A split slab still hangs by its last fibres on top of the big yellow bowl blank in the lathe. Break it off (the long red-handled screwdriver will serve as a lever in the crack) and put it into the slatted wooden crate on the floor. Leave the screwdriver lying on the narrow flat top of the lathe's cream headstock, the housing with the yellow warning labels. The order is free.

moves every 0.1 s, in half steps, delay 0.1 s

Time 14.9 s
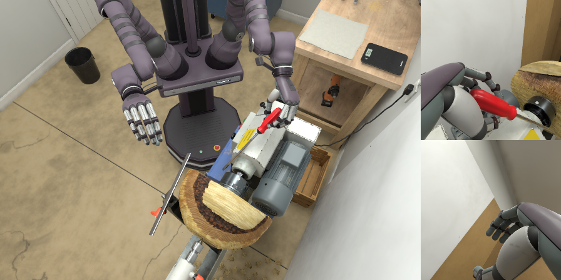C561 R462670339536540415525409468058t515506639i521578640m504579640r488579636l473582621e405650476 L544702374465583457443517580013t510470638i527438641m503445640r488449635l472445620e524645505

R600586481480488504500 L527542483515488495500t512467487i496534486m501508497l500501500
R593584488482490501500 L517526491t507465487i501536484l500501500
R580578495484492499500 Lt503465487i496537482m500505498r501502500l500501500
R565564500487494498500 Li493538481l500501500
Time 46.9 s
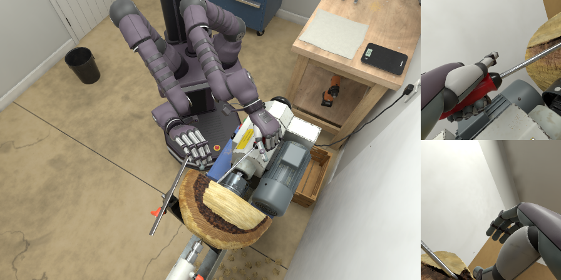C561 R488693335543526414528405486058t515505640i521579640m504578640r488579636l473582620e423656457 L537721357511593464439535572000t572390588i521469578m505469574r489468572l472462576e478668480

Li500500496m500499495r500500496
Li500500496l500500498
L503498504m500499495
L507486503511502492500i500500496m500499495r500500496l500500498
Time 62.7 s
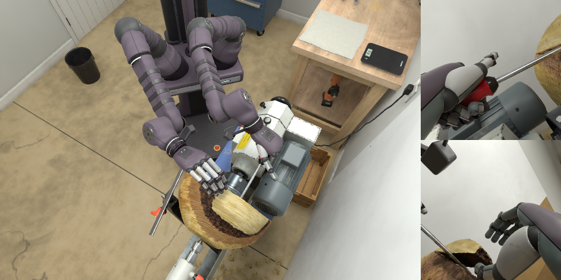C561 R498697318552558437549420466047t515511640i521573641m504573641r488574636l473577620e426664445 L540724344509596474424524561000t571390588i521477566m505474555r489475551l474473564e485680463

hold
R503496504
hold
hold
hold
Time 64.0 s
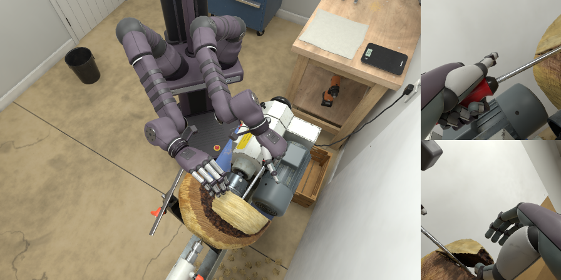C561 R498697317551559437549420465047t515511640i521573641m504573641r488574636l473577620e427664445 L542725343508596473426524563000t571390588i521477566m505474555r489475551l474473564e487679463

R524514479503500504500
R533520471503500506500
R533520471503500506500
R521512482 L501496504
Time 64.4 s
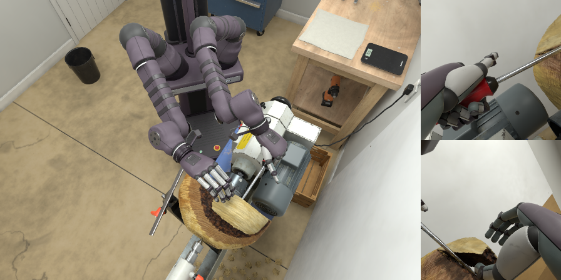C561 R503700313550561439551422464047t515511640i521573641m504573641r488574636l473577620e430669440 L542725343508596473426524563000t571390588i521477566m505474555r489475551l474473564e487679463

R511504494
hold
hold
hold
hold
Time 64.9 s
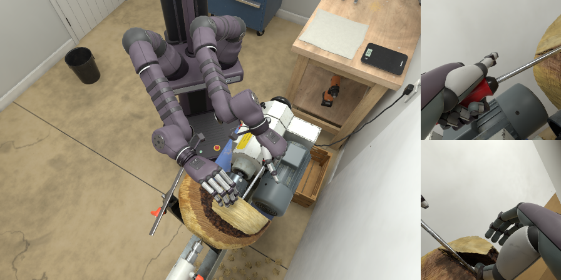C561 R504701312549562439552422464047t515511640i521573641m504573641r488574636l473577620e431670439 L542725343508596473426524563000t571390588i521477566m505474555r489475551l474473564e487679463

Rt500505500i500495500m500495500r500495500l500495500
hold
Rt500505500i500495500m500495500r500495500l500495500
Rt500504500i500495500m500495500r500494500l500495500
Ri500495500m500495500l500495500
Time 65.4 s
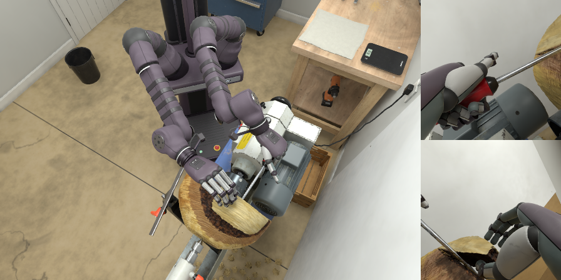C561 R504701312549562439552422464035t515516640i521566641m504566641r488567636l473570620e431670439 L542725343508596473426524563000t571390588i521477566m505474555r489475551l474473564e487679463

Rt500499500i500495500m500495500r500494500l500495500
Ri500495500m500495500r500494500l500495500
Ri500499500m500495500r500494500l500495500
Rm500495500r500494500l500495500
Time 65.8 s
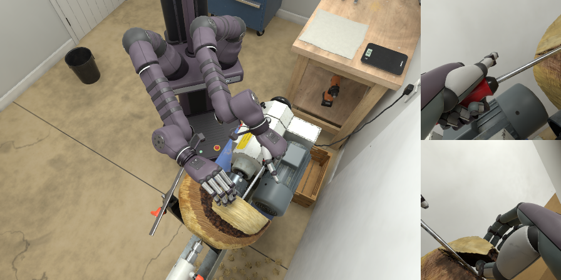C561 R504701312550561439552422464031t515515640i521562641m504560641r488559636l473564620e431670439 L542725343508596473426524563000t571390588i521477566m505474555r489475551l474473564e487679463

Rm500495500r500494500l500496500
Rm500498500r500494500l500496500
Rt501514498i500492498m500497498r500499500l500497500
Rt502527494i499486495m500494496
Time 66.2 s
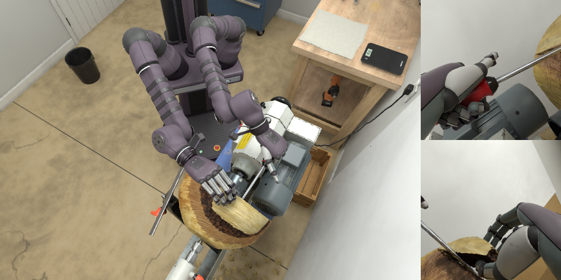C561 R504701312550561439552422464028t515517640i521562641m504558641r488553636l473558620e431670439 L542725343508596473426524563000t571390588i521477566m505474555r489475551l474473564e487679463

Rt503537489i499481492m500490495l500499500
Rt503535489m501489495
Rt502529492i499482494m501489496r500498500l500498500
Rt502532491i499481493m501488496
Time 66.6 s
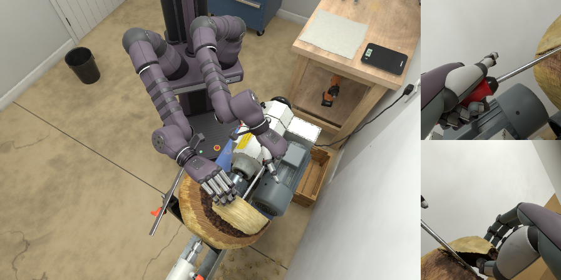C561 R504701312550561438551422464026t516519640i521561641m504559641r488553636l473556620e431670439 L542725343508596473426523562000t571390588i521477566m505474555r489475551l474473564e487679463

Rt502535488i498479491m500486494
Rt503539486i498477490
Rm501485493
Rt503535488i499479491m501486494 L500498502500500498500
R493498507497500496500t502529491i500482493m501488495 L502500500495504497500
R484500513494500491500t502533489i499480492m501487494 L502502498493506493500
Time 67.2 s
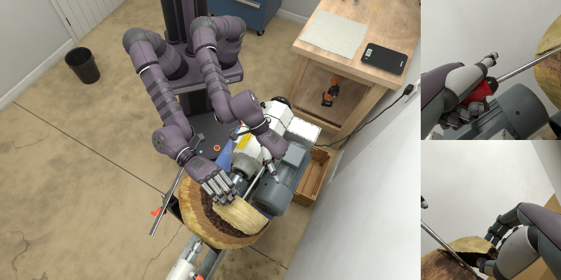C561 R504701312550560438550421465025t516520639i520561641m504559641r488553636l473556620e431670439 L542725343508596472426524563000t571390588i521477566m505474555r489475551l474473564e487679463

R475498519491500487500t502537487i499478491m501485493 L504502497490508490500
R470498522491500485500t502538487i498477490 L502500498488508488500
R468498524491500485500t502537487 L500496498489508488500
R468498523491500485500m501484492 L498494500489508488500
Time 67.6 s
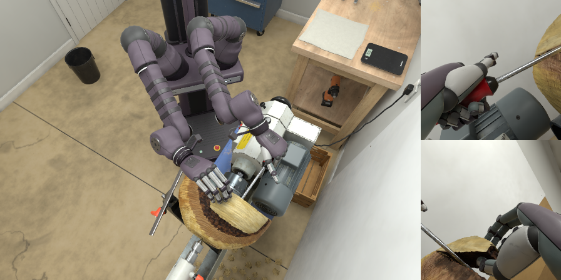C561 R501701314556551435543415469024t516521639i520561641m504559642r488553636l473556620e429668441 L543725341512593465430533564000t571390588i521477566m505474555r489475551l474473564e483680464

R470500522491500485500 L500494500491506485500
R470502522491500485500 L498492502491504485500
R470502522491500485500 L498492502491504483500
R470502522491500485500 L498490502491504483500
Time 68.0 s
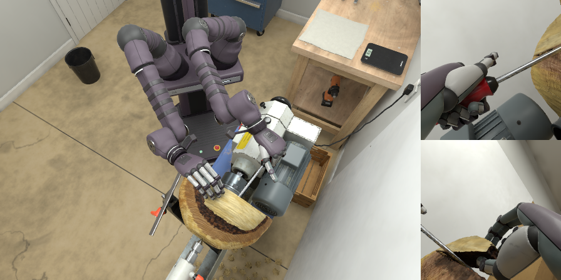C561 R496701317560541432534409475024t516521640i519561641m504559642r488553636l473556620e426668441 L543724341518589458436543564000t571390588i521477566m505474555r489475551l474473564e478683465

R470504522491500485500 L498490502491504485500
R470506522493500485500 L498490502493504485500
R471506520493500487500 L498490502493504485500
R473504519494500489500t501536487 L498492502493502485500
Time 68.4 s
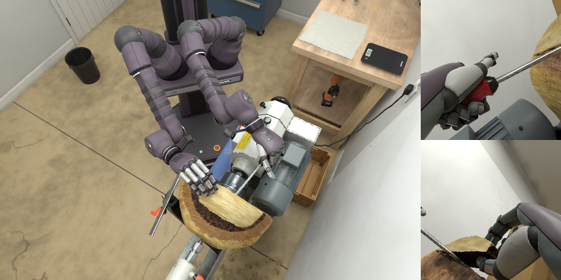C561 R492702319564531429524405480024t516521640i519561641m504559642r488553636l473556620e424669441 L542723340523585452442552563000t571390588i521477566m505474555r489475551l474473564e473686466

R481502516495500493500 L500494502
R486500511
hold
L503498504
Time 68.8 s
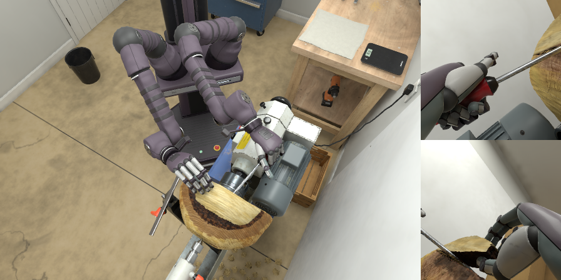C561 R490702320565526429520404483023t516521640i519561640m504559641r488553636l473556620e423669440 L542722340526582449445555562000t571390588i521477566m505474555r489475551l474473564e471688466

hold
Rt500536487
R497494505
R499488504503498504500
R499482504505498505500
R499478504505498507500
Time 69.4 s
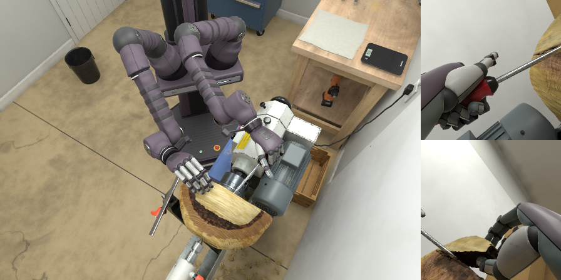C561 R490702320565527429521404483023t516521640i519560640m504558641r488553636l473556620e423669440 L542722340526582450444555562000t571390588i521477566m505474555r489475551l474473564e471688466

R501472504503498507500
R501468504503498507500t499538486i500480492
R501468504
Rt499541485i501482493m500488494
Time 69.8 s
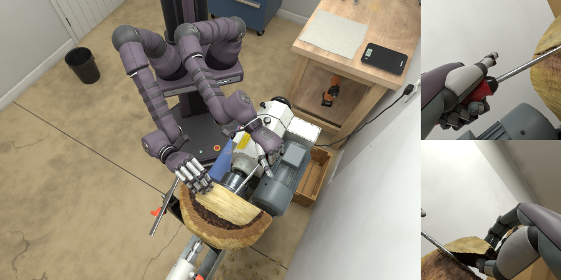C561 R490701320565532431525405479024t516518640i519557640m504555640r488553636l473556620e423668442 L542722340526582450444555562000t571390588i521477566m505474555r489475551l474473564e471688466

hold
Ri500484493m500491495 L501498504502500498500
hold
hold
L501494504506500497500
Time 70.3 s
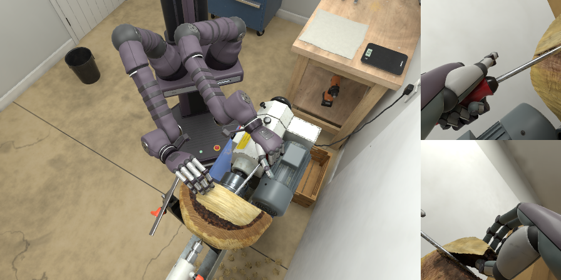C561 R490700320564533431525406479023t516517640i521557640m503554639r488553636l473556620e423667442 L542722340526582450444555562000t571390588i521477566m505474555r489475551l474473564e471688466

R500474508m501492497 L501488504507500495500
R500472508 L500484502507500495500
R500474508 L500482502509500494500
L500478502509500494500
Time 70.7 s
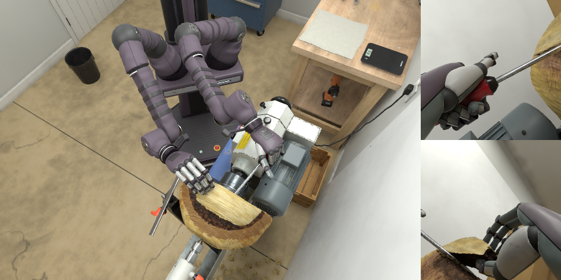C561 R491700319564533431525406479023t516517640i521557640m504554639r488553636l473556620e423667442 L543721340527583451445555563000t571390588i521477566m505474555r489475551l474473565e472688466

L500474500511500494500
L500472500511498492500
R500476508 L500468500513498491500
L498466500513498493500
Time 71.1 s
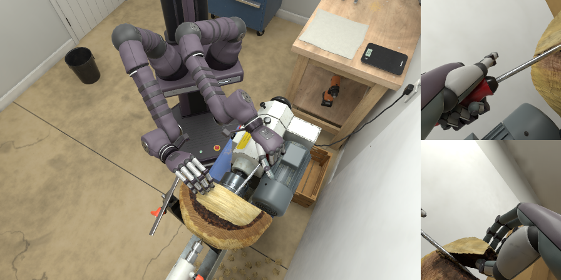C561 R491700319564533431525406479023t516518640i521557640m504554640r488553636l473556620e423667442 L543720340529583452447555564000t571390588i521477567m505474556r489475552l474473565e472688466

R500476508 L496462499515498493500
L496460499515498493500r500498496
L494458499517498493500
R500476510 L494454499517498495500
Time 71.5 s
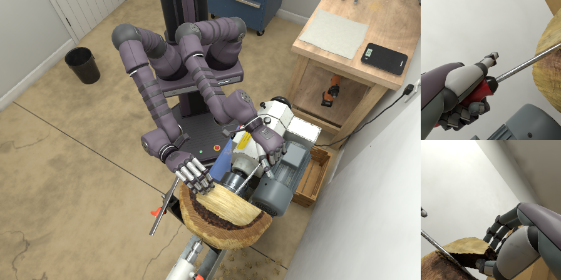C561 R491699319564533431525406479023t516518640i521557640m504554640r488553636l473556620e422667442 L544719339531583454448556565000t572391588i521477567m505475556r489475552l474473567e472688466

L492452500519498494500
L491448498519498494500
L491446498521498494500
L491444496521498494500
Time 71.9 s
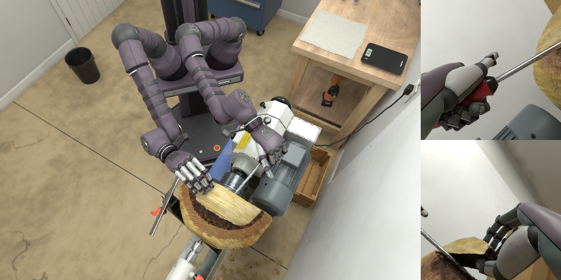C561 R490699319564533431525406479023t515518640i521557640m504554640r488553636l473556620e422667443 L544718340534583455450556566000t572391588i521477568m505475557r489476552l474474568e472688466

L489440494521500494500
R500484508
hold
R502490508
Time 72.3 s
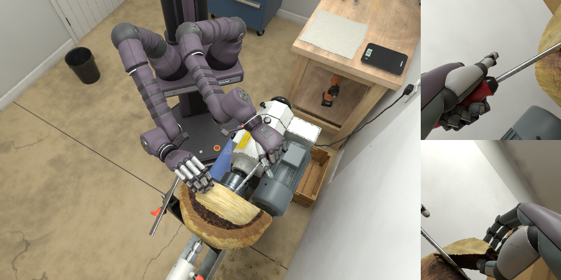C561 R490697319565532431525405479022t514518640i521556639m504554640r488553636l473556620e422667443 L544715340537583458452556567000t571391588i521477568m505475557r489476552l474474568e473687466

Rt500542484i498485494
R502488508
hold
L491466496515500501500
L491474498511498504500
L494482499510498508500
R501488506 L494490501508498511500
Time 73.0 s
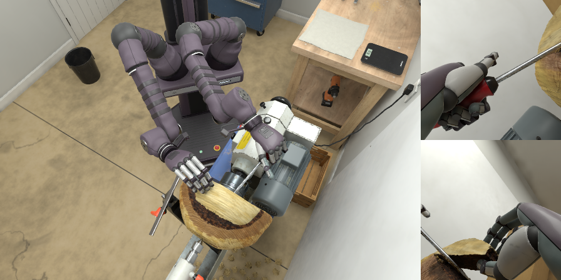C561 R490697320565532431525405479022t513517640i520556639m504553640r488553636l473556620e422667443 L544715339536582456452557567000t571391588i521477568m505475557r489476551l474474567e472687466

Rt505542486i499484493m501492496 L496496501508498511500
R501488506 L498502502506498511500
R499488506 L501502506506498509500
Rt504544485i500485493 L504496511
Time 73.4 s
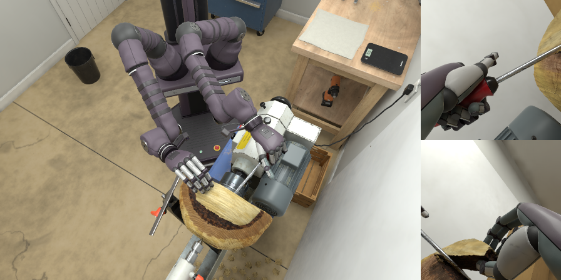C561 R491698319565532431525405480022t514516640i519554639m505552639r488553636l473556620e422667442 L544717339532583455449555566000t572391588i521477567m505475556r489475551l474474566e473686466

R498490509t504544485 L509490517509498502500
L515482524510498498500
L519480527
R498490509 L519482523508500498500
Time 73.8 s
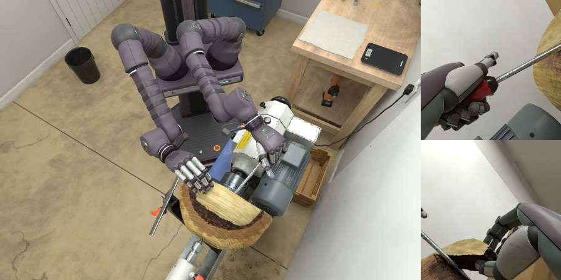C561 R491698319565532431525405480022t516516640i520554639m505552639r488553636l473556620e422667442 L544717341531585457448553567000t571390588i521477567m505475556r489475551l474473565e474684467

hold
hold
hold
R500488508
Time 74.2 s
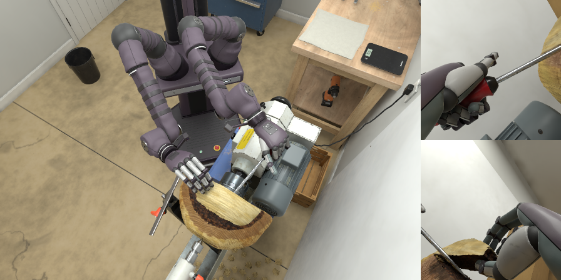C561 R491698319565532431525405480022t516516640i520554639m505552639r488553636l473556620e422667442 L546715343531586459448552568000t571390588i521477567m505475556r489475550l474473565e476681468

hold
R500486508501498504500
R502482508503498506500
R502480508503496507500
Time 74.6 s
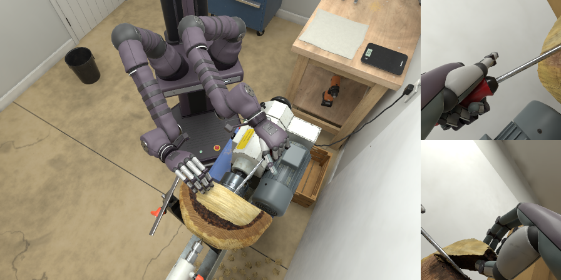C561 R491698319565533431526406480022t516516640i520554639m505551639r488553636l473556620e422667442 L546715343531586459448551568000t571390588i521477567m505475556r489475550l474473565e476681468

R502480508504496509500
R500480508504496509500
R500480508503498507500 L501496506
R498480509503498506500
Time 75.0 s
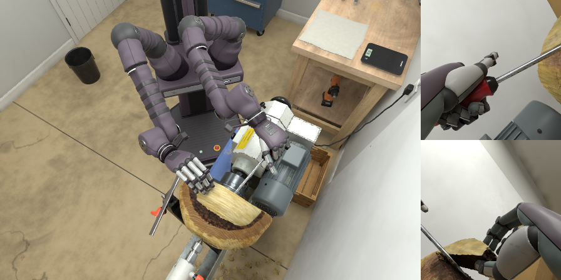C561 R491697319565537433530407478022t516515640i520554639m505551639r488553636l473556620e422666443 L546715343531586459448551568000t571390588i521477567m505475556r489475550l474473565e476681468

hold
hold
R498482511
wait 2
L501494504502500498500
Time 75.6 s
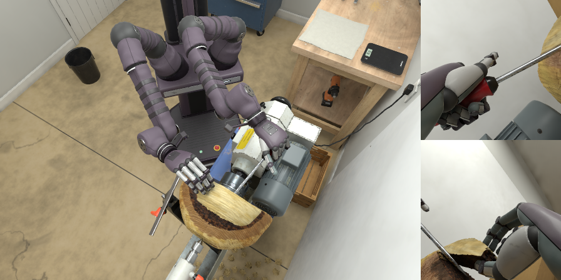C561 R491697319564538434531408477022t516515640i520554639m505551638r488553636l473556620e422666443 L546715343531586459448551568000t571390588i521477567m505475556r489475550l474473565e476681468

R500480508 L501488504503500495500
R500478508 L501484504505500493500
L501484504507500493500
L500482502509500492500
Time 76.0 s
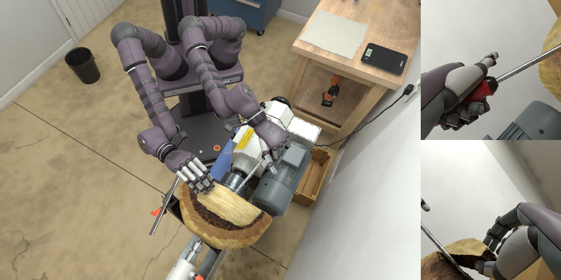C561 R491697319564538434531408477022t516515640i520553639m505551638r488553636l473556620e422666443 L546714343533586460449552569000t571390588i521477567m505475556r489475550l474473565e475682468

R500480510 L498480502509500494500
R500478510 L498478502509500494500
L498476502511500492500
L496472503513500491500
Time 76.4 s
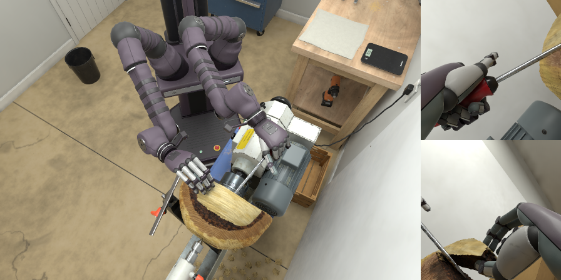C561 R491697319564539434531408477021t516515640i520553639m505551638r488553636l473556620e422666443 L546713343535585461451552570000t571390588i521477567m505475556r489475551l474474566e476681468

R500478510 L496470501513500491500
L496468501513500491500
R500478510 L494466501515500491500
L494464501517498491500
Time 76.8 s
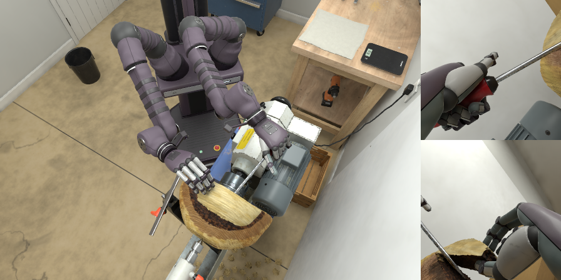C561 R491696319564539434532408477021t516516640i520553639m505551638r488553636l473556620e422666443 L547712343537585463453552571000t571390588i521477567m505475556r489475551l474474567e476681468

R500478510 L492460500517498491500
L492458500517498491500
R500478510 L489456498519498490500
L489454498520498490500
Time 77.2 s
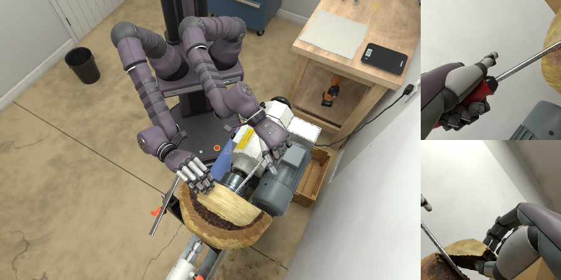C561 R491696319564539434532408477021t515515640i520553638m505551638r488553636l473556620e422666444 L547711342540584464454552572000t571390588i521477567m505475557r489476552l474474568e476682467

L489454498521498492500
L489454498
R502480512 L489456496
R502486510 L494476499518498497500
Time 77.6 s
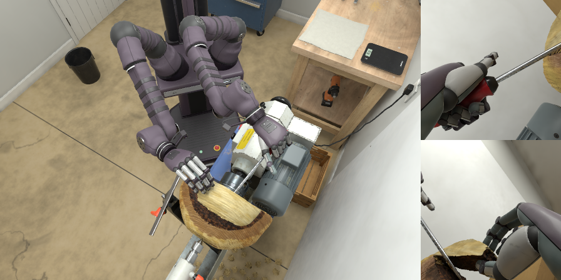C561 R491695319564538434531408477020t515516640i520552638m505550638r488553636l473556620e422666444 L547708342542584466456552573000t571390588i521477567m505475557r489475551l474474567e477681467

R503484507
hold
R504482509
R504482509
Rt502523495i500494497m500498499
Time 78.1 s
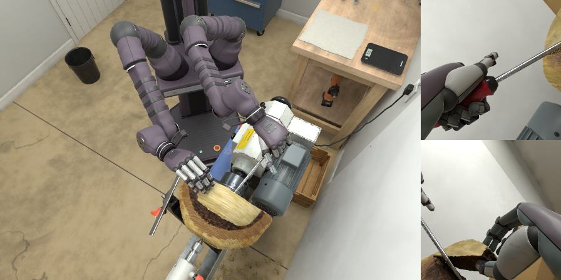C561 R491694319564539434532408477020t515516640i520552638m505550638r488553636l473556620e422666444 L547708342542584466456551574000t571390588i521477567m505475557r489475551l474474567e478681467

R504482509t500501500i500500501m500500501
Rt500498499i500503500m500503500r500502500l500502500
Rt501499499i500507501m500506500r500505500l500505500
Rt502502499i500513501m500514501r501510499l500509500
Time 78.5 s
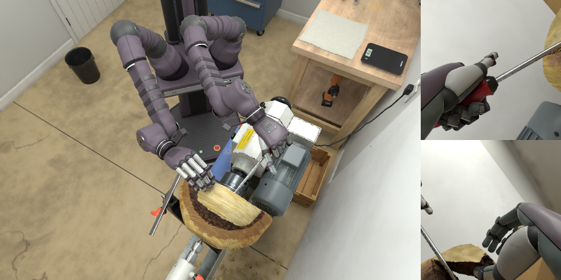C561 R492692319564538434531408478032t513506640i520554638m505552638r488555636l473558620e422665444 L547708343542584467456551574000t571390588i521477567m505475557r489475551l474474567e478681467

Rt502495498i500522502m500523502r500523500l500522500
Rt502497498m500518502
Rt502500499i501511501m499512501l500512500
Rt501503500l500504500
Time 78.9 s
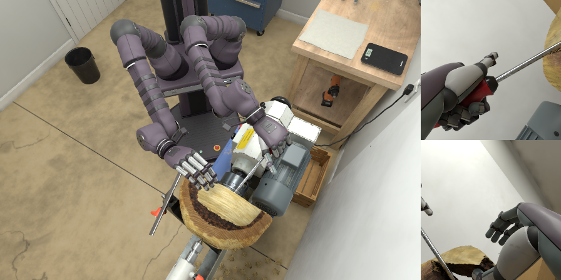C561 R492692320565538434532408478058t515502639i521576640m504575640r488577636l473579621e422665444 L547708343542584467456551574000t571390588i521477567m505475557r489475551l474474567e478681467

Rt501504500
Rt500503500i500501500m500501500
Rt500503500
R500498502t499502500
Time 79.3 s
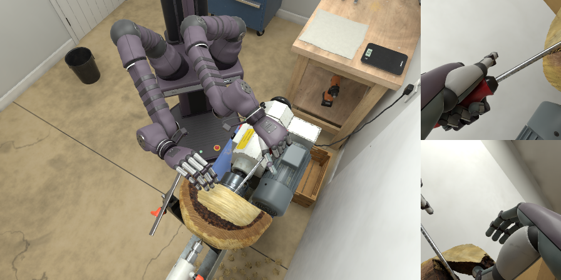C561 R492693319564539434532408477056t516506639i521577640m504577640r488578636l473581621e422665444 L547708343542584466456551574000t571390588i521477567m505475557r489475551l474474567e478681467

hold
Rt499501500
hold
hold
Rt499502500
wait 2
R504500499498500498500t499502500
R513506493495498497500
R522512488493498495500
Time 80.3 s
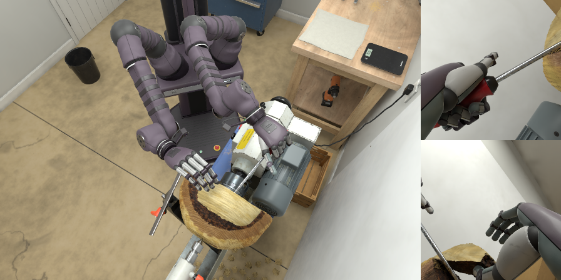C561 R492693319564538434531408477056t515507639i521577640m504577640r488578636l473581621e422666443 L547708343542584466456551574000t571390588i521477567m505475557r489475551l474474567e478681467

R526516485491498496500
R528516485491498496500
R525516483491498496500
R520512486493498495500
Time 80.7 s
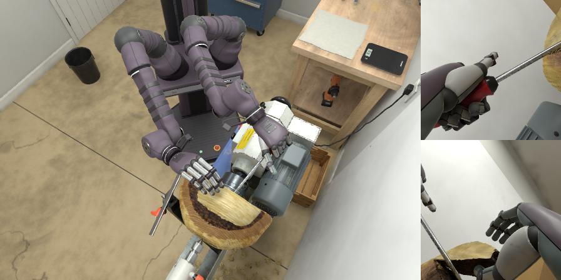C561 R497695316566533433530406482055t514508639i521577640m504577640r488578636l473581621e426671438 L547708342542584466456551574000t571390588i521477567m505475557r489475551l474474567e478681467

R513508493t501500500
Rt500499500
hold
Rt500499500
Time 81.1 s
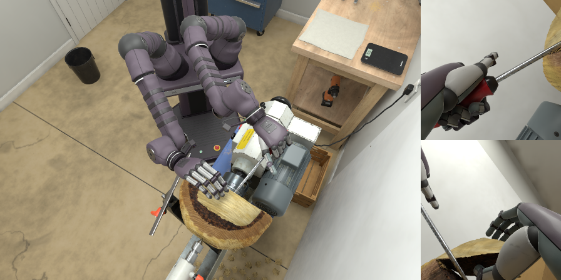C561 R499697314567531433528405485055t515507639i521577640m504577640r488578636l473581621e427673436 L547708343542584466456551574000t571390588i521477567m505475557r489475551l474474567e478681467

hold
hold
hold
hold
R496496503
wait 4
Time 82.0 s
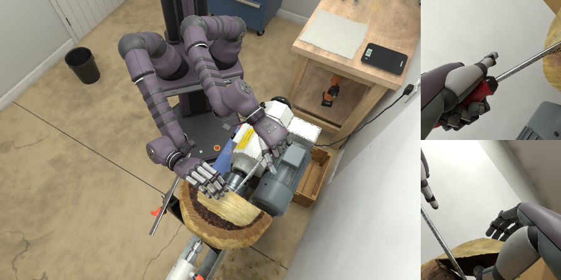C561 R499697314567531433528405485056t515507639i521577640m504577640r488578636l473581621e427673436 L547708343542584466456551574000t571390588i521477567m505475557r489475551l474474567e478681467

R500500502t500504500i500495500m500495500r500494500l500495500
R502502500
Ri500495500m500495500r500494500l500495500
R500500500t500502500i500495500m500495500r500494500l500495500
Rt500502500i500495500m500495500r500494500l500495500
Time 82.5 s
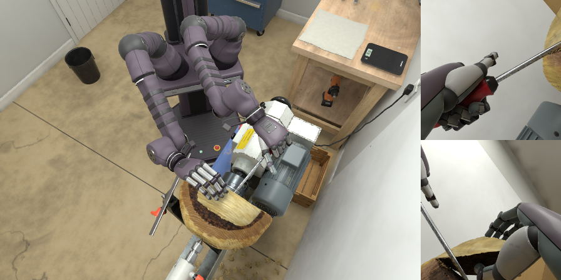C561 R499698314567531433528405485045t515511639i521571640m504571640r488570636l473574621e427674436 L547708343542584466456551574000t571390588i521477567m505475557r489475551l474474567e478681467

Rt500498500i500495500m500495500r500494500l500495500
Rt500497500i500495500m500495500r500494500l500495500
Ri500495500m500495500r500494500l500495500
Ri500495500m500495500r500494500l500495500
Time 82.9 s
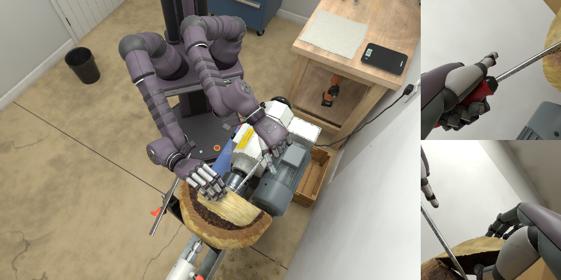C561 R499698314567531433528405485040t515508639i521564640m504564640r488562636l473567621e427674436 L547708343542584466456551574000t571390588i521477567m505475557r489475551l474474567e478681467

Ri500495500m500495500r500494500l500495500
R502492502t500499500i500499500m500495500r500494500l500495500
R504488501500500502500i500501500m500495500r500494499l500495500
R506484501503498504500m500495500r500494499l500495500
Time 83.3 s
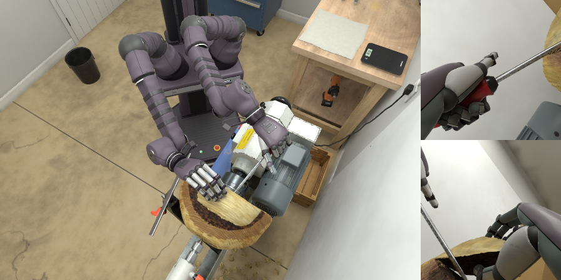C561 R499697313567531433528405485037t515508639i521562641m504557640r488554636l473561621e427674436 L547708343542584466456551574000t571390588i521477567m505475557r489475551l474474567e478681467

R506480501m500495500r500495500l500495500
R506478499503498504500m500495500r500495500l500495500
R506476501t500501500m500495500r500496500l500495500
Rt500502500m500495500l500495500
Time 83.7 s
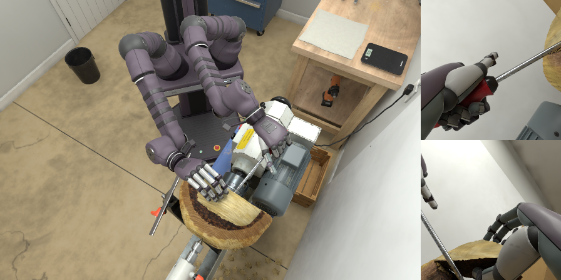C561 R500695313567534434531406483039t516503640i521563641m504551640r487547636l473554621e427673436 L547708343542584466456551574000t571390588i521477567m505475557r489475551l474474567e478681467

R505482503m500495500l500495500
Rt499511499i500496499m500499499r500505500l500501500
Rt500528497i499488496m500496497
Rt501542492i499481493m501493495
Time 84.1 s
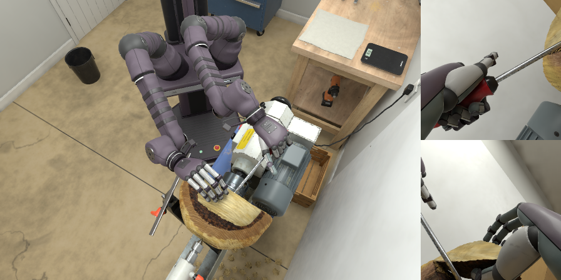C561 R500695313567534434531407483034t517504641i521558639m504549640r488550636l473553621e427673436 L547708342542584467456551574000t571390588i521477567m505475557r489475551l474474567e478681467

Rt501544489i499484493m501490494
R507478505i499490495m501489493
R509474504
R509470502
R511468502t501542489i499489495m500489494
